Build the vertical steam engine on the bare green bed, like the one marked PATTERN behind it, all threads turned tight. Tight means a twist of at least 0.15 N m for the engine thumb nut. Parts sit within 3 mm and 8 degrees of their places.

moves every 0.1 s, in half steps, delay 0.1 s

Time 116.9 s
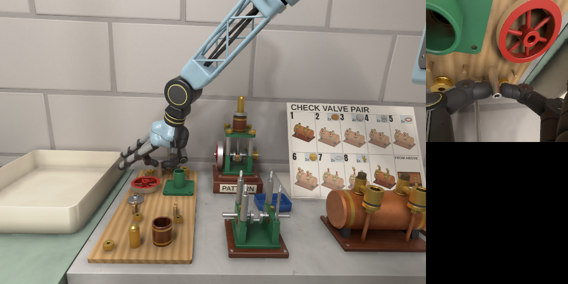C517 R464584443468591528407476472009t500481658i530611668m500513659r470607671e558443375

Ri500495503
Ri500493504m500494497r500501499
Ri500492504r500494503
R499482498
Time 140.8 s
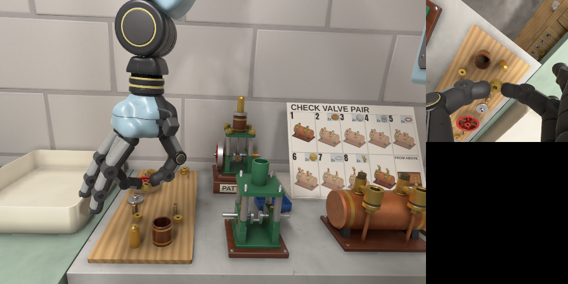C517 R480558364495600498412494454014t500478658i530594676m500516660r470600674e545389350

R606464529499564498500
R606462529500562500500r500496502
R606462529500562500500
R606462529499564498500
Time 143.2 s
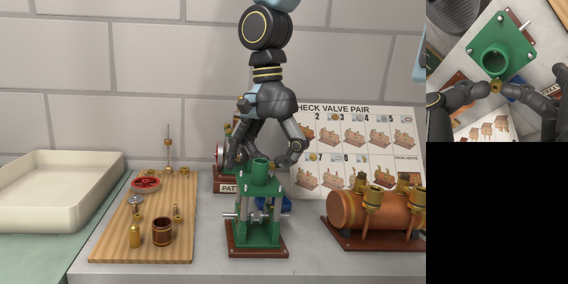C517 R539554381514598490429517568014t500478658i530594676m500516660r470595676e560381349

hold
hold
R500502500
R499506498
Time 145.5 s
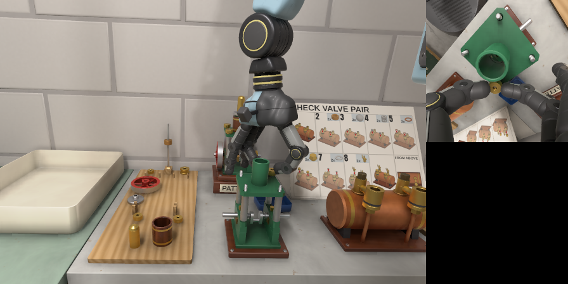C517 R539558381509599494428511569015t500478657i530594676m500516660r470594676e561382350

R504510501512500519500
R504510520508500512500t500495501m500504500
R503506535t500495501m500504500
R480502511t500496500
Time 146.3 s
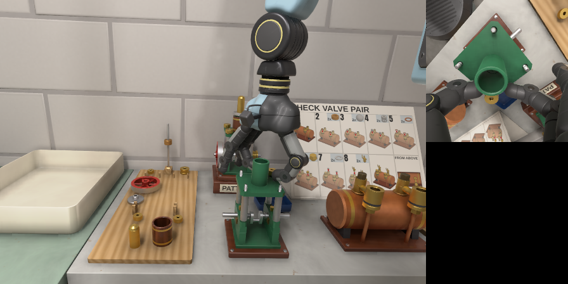C517 R537559377500600500428500569028t500470658i530594676m500521660r470594676e561380349

R553500535t500505500i500517491r500520489
R521500552i500517490r500519489
R482502543i500513492m500493497r500512492
R451500505i500510493m500498499r500508494
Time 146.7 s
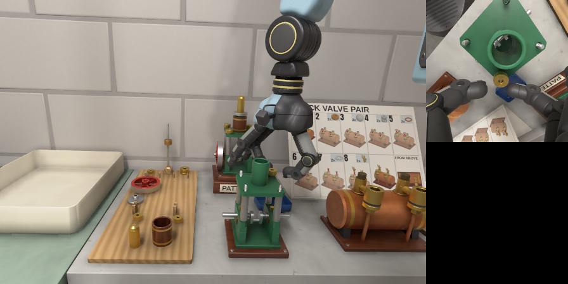C517 R541559385500600500428500569025t500475658i530613666m500523660r470614666e567382352

R449500464i500509493r500508494
R475498447
R514498458t500506498
R549500495i500502498r500502498
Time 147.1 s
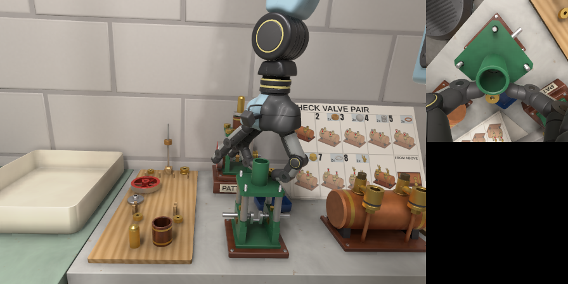C517 R537559377500600500428500569025t500474658i530621660m500522660r470622660e561380349

R553500533i500502498r500502498
R522500554i500502498
R482502543m500493498
R451498505i500501499m500498500r500501499
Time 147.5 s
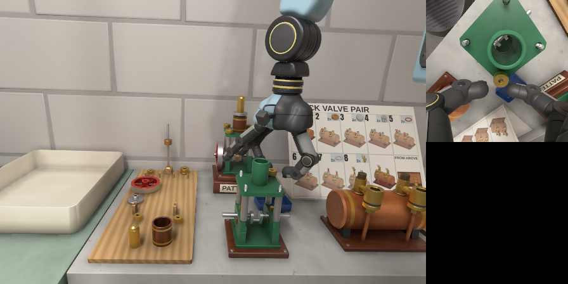C517 R541559385500600500428500569024t500476658i530623658m500523660r470623658e567382352

R449500464i500501499
R475500447t500503499
R512500458t500506498
R547500495
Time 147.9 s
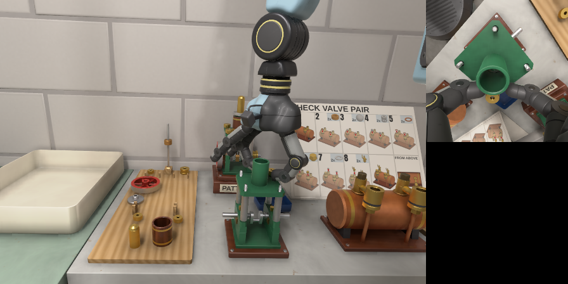C517 R537560377500600500428500569025t500474658i530624657m500522660r470624657e561380349

R555498533
R521500552t500500499
R481502544t500499500m500493497r500501500
R449498506m500497499
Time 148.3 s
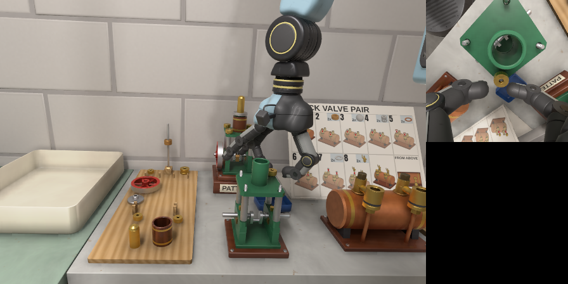C517 R541559385500600500428500569024t500476658i530624657m500523660r470624657e566382352

R449498466m500499500
R477500447t500504499
R514500458t500507498m500501500
R549500495
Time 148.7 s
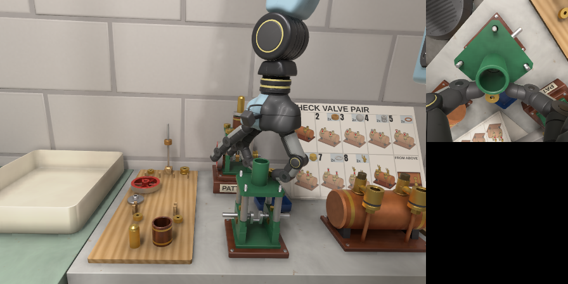C517 R537559377500600500428500569025t500474658i530624657m500522660r470625657e561380349

R553498533t500501500
R521500552m500497499
R481502544m500493498
R449500506m500497499
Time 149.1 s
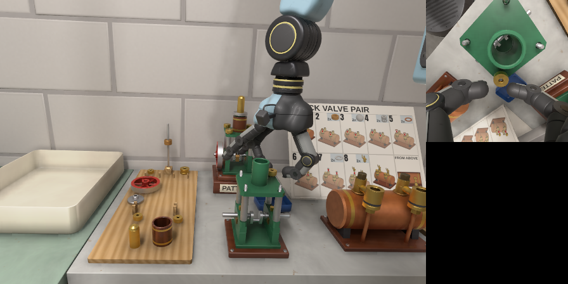C517 R541559385500600500428500569024t500475658i530624657m500523660r470625657e567382352

R449500464m500499500
R476500445
R514500458t500507497
R549500495
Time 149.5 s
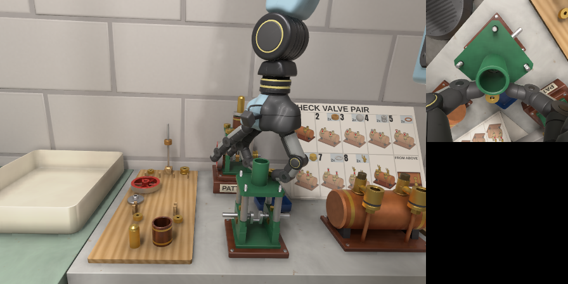C517 R537560377500600500428500569025t500474658i530624657m500522660r470625657e560380349

R553498533t500501499
R521498552
R481502544m500493497
R451500505m500498499e482508502
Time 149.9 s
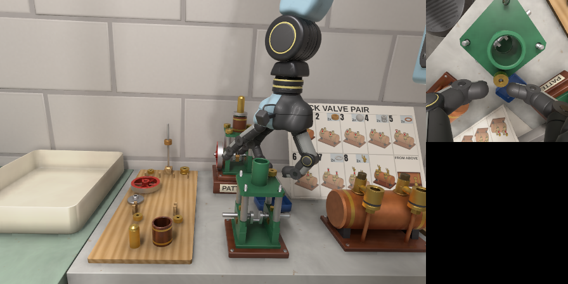C517 R541559385500600500428500569024t500475657i530624657m500523660r470625657e566382352

R449500464e462496487
R477500447t500503500e467486481
R514500458t500506499e485486486
R547500495e525494500
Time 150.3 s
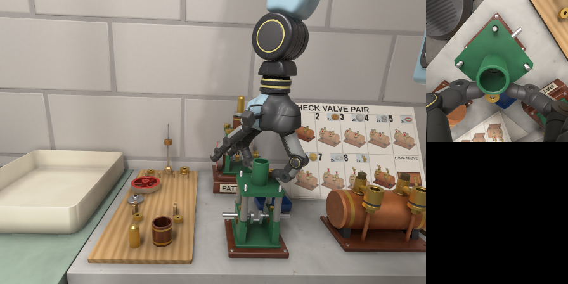C517 R537559377500600500428500569025t500474658i530624657m500522660r470625657e562380349

R553498533t500501500e549504516
R521500552e538514519
R482502543m500494498e509516516
R451500505e472508498
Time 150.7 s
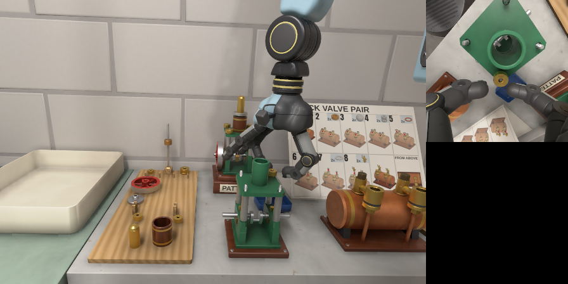C517 R541560385500600500428500569024t500475658i530624657m500523660r470625657e568382352

R449498466e453494484
R477498447e462486479
R514500458t500507498
R547502495t500504498
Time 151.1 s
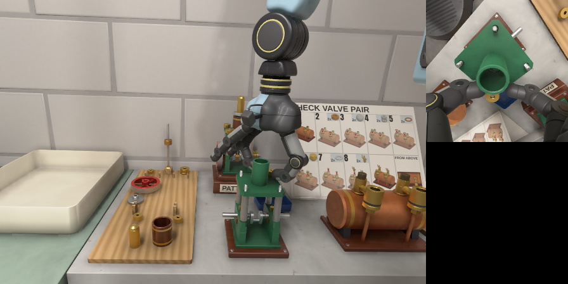C517 R537559377500600500428500569025t500474659i530624657m500522660r470625657e562380349

R553498533t500501499
R521498552
R482500542
R449500506
